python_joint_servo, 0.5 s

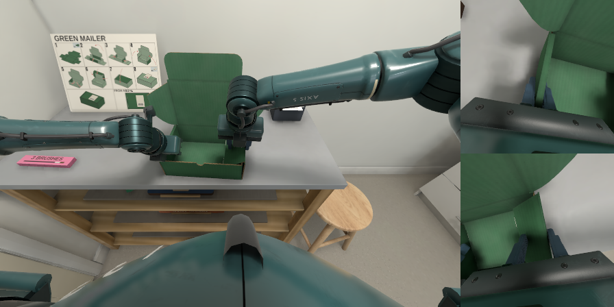R joints 103 14 -108 99 -99 71 -92, 482 -2 72, 33 1 -94, -2 -100 -2, 41. L joints 92 56 -109 122 46 -65 80, 488 216 30, 57 0 -82, 0 -100 0, 10. Torso joints 308. Base. Head 3 47. Camera 108 4 436, 68 4 -73, 5 -100 0
right.servo_j([1.804, 0.250, -1.885, 1.721, -1.725, 1.240, -1.606])
right.gripper.move(0.041)
left.servo_j([1.609, 0.969, -1.909, 2.128, 0.801, -1.128, 1.399])
left.gripper.move(0.010)
torso.move(0.308)
base.move(0.000, 0.000, 0.000)
head.move(0.052, 0.821)

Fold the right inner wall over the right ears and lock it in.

right.servo_j([1.796, 0.198, -2.024, 1.890, -2.137, 1.245, -1.237])
right.gripper.move(0.032)
left.servo_j([1.596, 0.963, -1.916, 2.128, 0.761, -1.136, 1.424])
left.gripper.move(0.009)
